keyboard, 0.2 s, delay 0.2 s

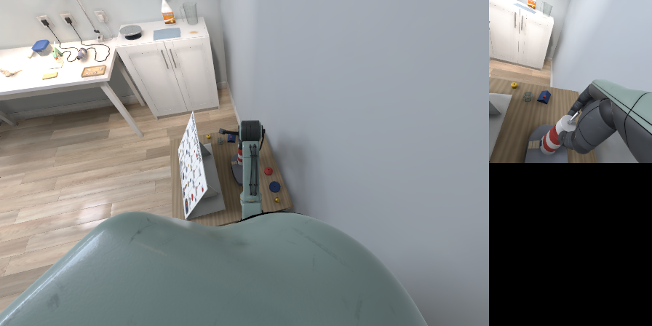R -8 663 529, -17 99 3, 24 1 97, 18, tips 21 30 148, 20 81 150, 8 54 76, -13 51 67. Base. Head 35 58. Camera 1609, 0 85 53, 100 0 0

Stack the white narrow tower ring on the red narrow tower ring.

> f3 s1 x15
